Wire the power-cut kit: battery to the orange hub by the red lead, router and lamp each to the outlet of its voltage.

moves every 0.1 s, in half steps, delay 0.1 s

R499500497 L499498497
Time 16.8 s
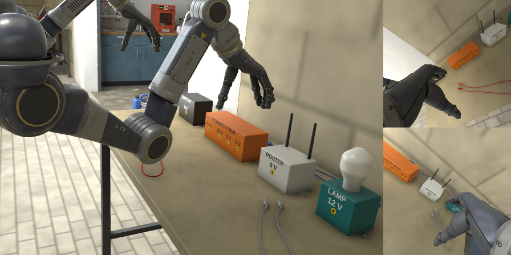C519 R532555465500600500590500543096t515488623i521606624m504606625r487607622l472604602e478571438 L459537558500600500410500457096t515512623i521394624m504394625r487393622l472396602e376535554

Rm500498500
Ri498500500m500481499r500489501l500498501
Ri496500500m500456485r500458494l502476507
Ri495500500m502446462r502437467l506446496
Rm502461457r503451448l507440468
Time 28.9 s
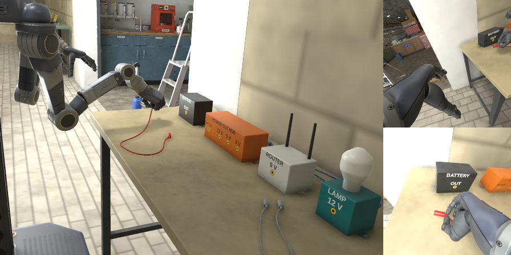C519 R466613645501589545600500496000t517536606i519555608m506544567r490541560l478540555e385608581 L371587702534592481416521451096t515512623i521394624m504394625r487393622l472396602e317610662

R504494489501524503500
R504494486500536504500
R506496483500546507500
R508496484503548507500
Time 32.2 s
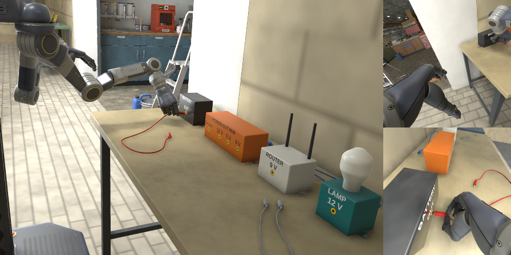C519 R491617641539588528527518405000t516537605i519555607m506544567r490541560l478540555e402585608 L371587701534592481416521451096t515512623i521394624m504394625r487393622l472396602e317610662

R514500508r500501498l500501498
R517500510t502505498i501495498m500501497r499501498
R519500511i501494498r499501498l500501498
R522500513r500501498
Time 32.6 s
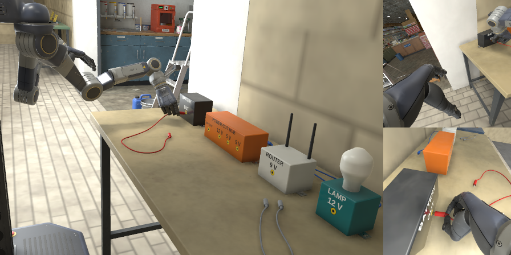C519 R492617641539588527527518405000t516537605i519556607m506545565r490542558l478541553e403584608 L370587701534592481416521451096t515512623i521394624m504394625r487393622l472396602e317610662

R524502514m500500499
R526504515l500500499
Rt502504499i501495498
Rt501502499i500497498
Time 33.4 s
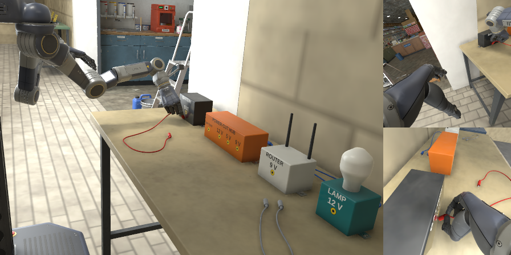C519 R495617643540587528528518406000t517537606i519555608m506544564r490542557l478541552e405582609 L371587702534592481416521451096t515512623i521394624m504394625r487393622l472396602e317610662

hold
hold
R486500489
R472500481
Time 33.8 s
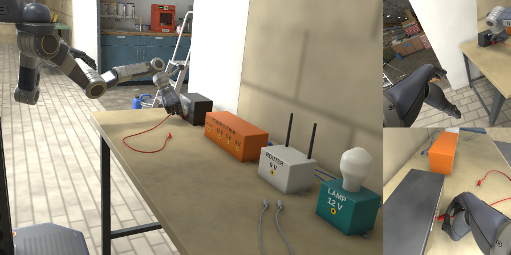C519 R495617643539587528528518406000t517537606i519555608m506544566r490542559l478541554e405582609 L371587702534592481416521451096t515512623i521394624m504394625r487393622l472396602e317610662

R471500483
R475500487
R475500487e476514497
R473500486
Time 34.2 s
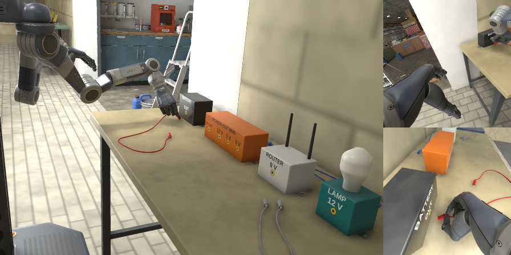C519 R490618640540587528528518406000t517537606i519555608m506544566r490542559l478541554e400587607 L371587702534592481416521451096t515512623i521394624m504394625r487393622l472396602e317610662

R475500487
R479498488
R488498493
hold
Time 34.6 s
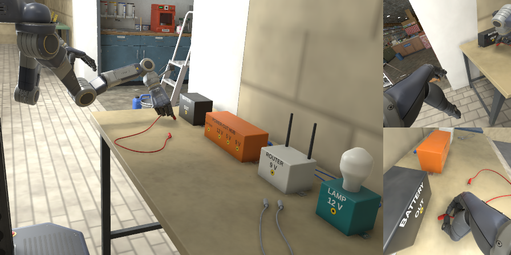C519 R485618638540587528528518406000t517537606i519555608m506544566r490542559l478541554e395590606 L371587702534592481416521451096t515512623i521394624m504394625r487393622l472396602e317610662

hold
R486500492497500501500
R472500485496500500500
R459504480490500497500
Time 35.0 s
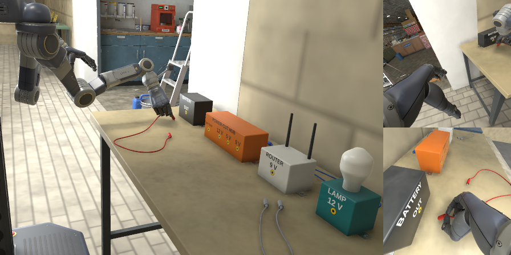C519 R483618637539588527528517405000t517537606i519555608m506544566r490542559l478541554e394591605 L371587702534592480416521451096t515512623i521394624m504394625r487393622l472396602e317610662

R450508475486500496500
R450518475483500494500
R455526478481500493500
R470530484486500496500m500500501
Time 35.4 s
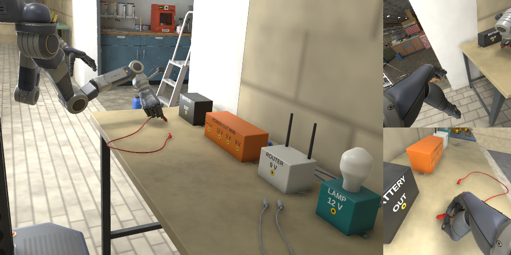C519 R473620632542589519528507404000t517537606i519555607m506544566r490542559l478541554e388597600 L371587702534592480416521451096t515512623i521394624m504394625r487393622l472396602e317610662

R485526491
R493520496497500501500
R497514498i500498499r500500501
Rt500501500i500501500m500500502r500500502l500500501
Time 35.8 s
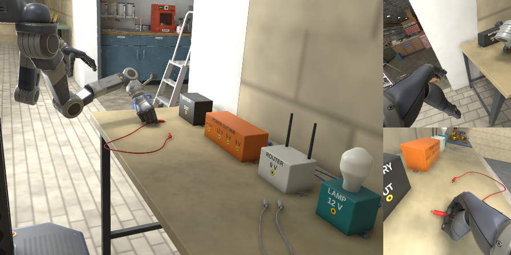C519 R469625629544589513528500404000t518537606i519554607m507544567r490542559l478541554e385600596 L371587702534592481416521451096t515512623i521394624m504394625r487393622l472396602e317610662

Rt500497501i500504501m500501503l500500502
Rt500495502i499507501m500501504r500500502l501498504
Rm500501503r500500502
Rt499495501i499505500l501499503
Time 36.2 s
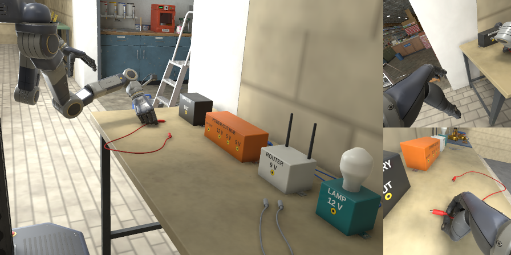C519 R469626629543589512528500404001t518536606i519558608m507545570r490542561l478540556e385600596 L371587702534592481416521451096t515512623i521394624m504394625r487393622l472396602e317610662

R498500499i499504500m500500502r500500502l500500502
R495490497
R489478496i500500501r500500502
R483466494t500501500i500498500m500499501r500499501
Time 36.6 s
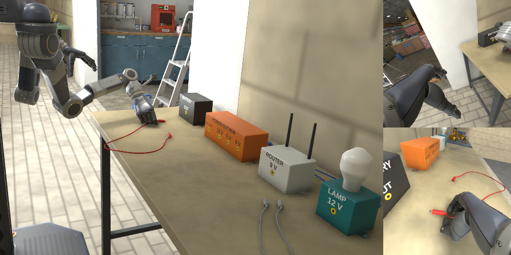C519 R469625629543589513528500404008t517531607i518564608m507545573r490542564l479539559e385600596 L371587702534592481416521451096t515512623i521394624m504394625r487393622l472396602e317610662

R481462493
R484468492r500499501
R487476495
R493486496
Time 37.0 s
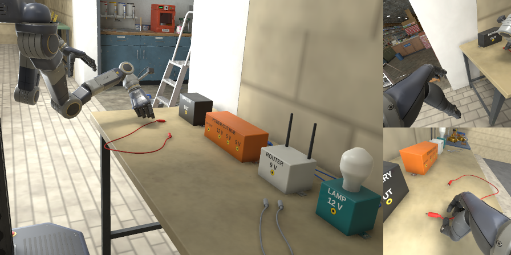C519 R465618628543589513528500404006t517532607i518562608m507544574r490541565l479539560e383600596 L371587702534592481416521451096t515512623i521394624m504394625r487393622l472396602e317610662

hold
hold
hold
R507484485500490500500
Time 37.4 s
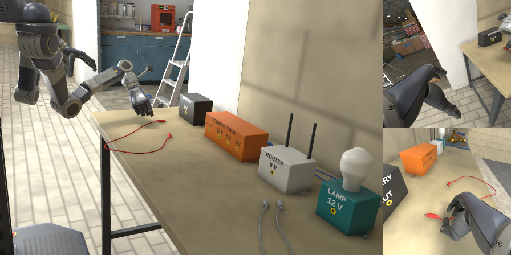C519 R464617628543589512528500404006t517532607i518562608m507544574r490540566l479539560e383600596 L371587702534592481416521451096t515512623i521394624m504394625r487393622l472396602e317610662

R515468467500478500500
R523464451502468501500
R527464439502458501500
R530468434501454498500
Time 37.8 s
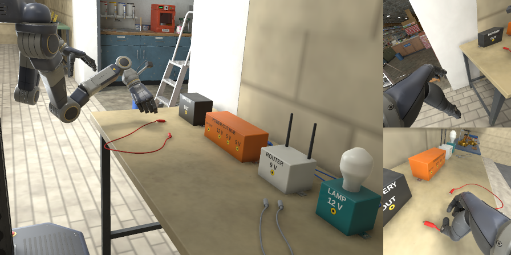C519 R468610621539589521546501411006t517532607i518562608m507544574r490540566l479539560e383603591 L371587702534592480416521451096t515512623i521394624m504394625r487393622l472396602e317610662

R530474434501454498500
R529482436500452500500
R529486436498452499500
R529490436499452497500
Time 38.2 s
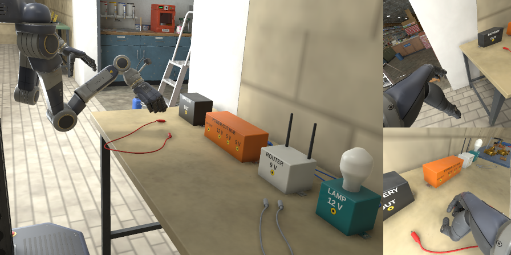C519 R474605607529589534575501434006t517532607i518562608m507544574r490540566l479539560e384608580 L371587701534592480416521451096t515512623i521394624m504394625r487393622l472396602e317610662

R530494439501452498500
R528500442500452500500
R527504444500452500500e531496502
R528508445500452500500e540492508
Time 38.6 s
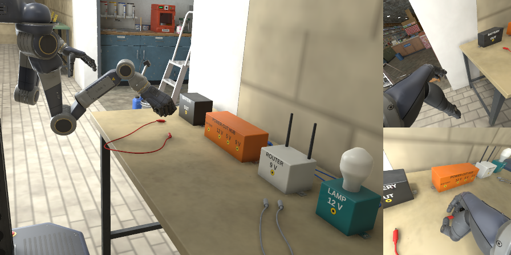C519 R480604594516589543594500465006t517532607i518562608m507544574r490540566l479539560e387610575 L371587701534592481416521451096t515512623i521394624m504394625r487393622l472396602e317610662

R526512448500452500500e549488504
R524522452500450500500e553486497
R524530456501452498500e552486494
R517536468501464498500
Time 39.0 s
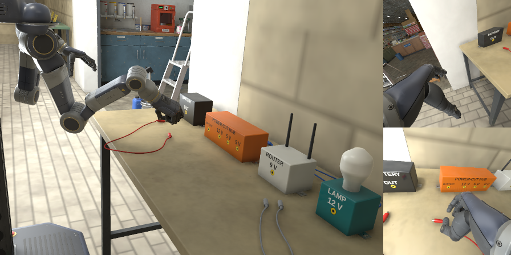C519 R485607584501589546600501497006t517532607i518562608m507544574r490540566l479539560e398607575 L371587701534592481416521451096t515512623i521394624m504394625r487393622l472396602e317610662

R510540483499478497500
R503534495498490499500
R500524500
R499512502
